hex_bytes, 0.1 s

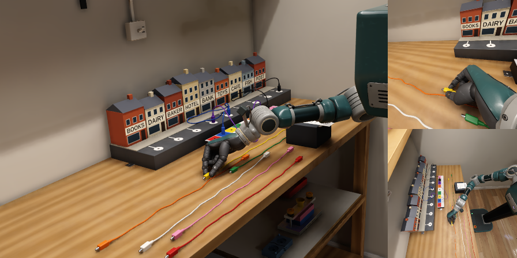R 1 536 1183, -42 70 -58, -81 0 58, 0, tips 17 35 125, 16 56 126, 7 44 67, -10 40 60, -21 40 54. Base. Camera 550, -3 32 95, 100 8 0

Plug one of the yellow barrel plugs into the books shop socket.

800800800800800800FFF800800800800800800800800800800800800800800800800800800
